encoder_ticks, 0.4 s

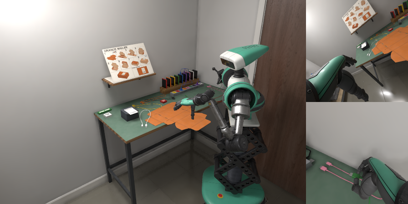R joints -15 26 72 107 1 -89 71, 118 -758 929, 27 -25 -93, -60 -80 4, 5, tips 17 33 107, 19 60 108, 7 45 63, -10 43 56, -22 42 51. L joints 7 48 45 132 85 -96 -6, 370 342 1129, 24 -13 -96, -84 46 -27, 96, tips 15 12 123, 21 -106 124, 4 -106 125, -13 -107 122, -28 -104 102. Torso joints 272. Base. Camera 254 1551 1763, 23 -88 -42, -97 -24 -4
1872,2339,2872,3271,2064,1038,2860,5,17,33,107,19,60,108,7,45,63,-10,43,56,-22,42,51,2131,2595,2557,3551,3019,952,1978,96,15,12,123,21,-106,124,4,-106,125,-13,-107,122,-28,-104,102,272,0,0,2048

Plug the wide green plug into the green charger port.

1906,2306,2842,3177,2029,1146,2927,0,18,36,106,19,56,106,7,44,66,-10,42,59,-21,41,53,2131,2594,2558,3551,3019,952,1977,96,15,12,123,21,-106,124,4,-106,125,-13,-107,122,-28,-104,102,272,0,0,2048
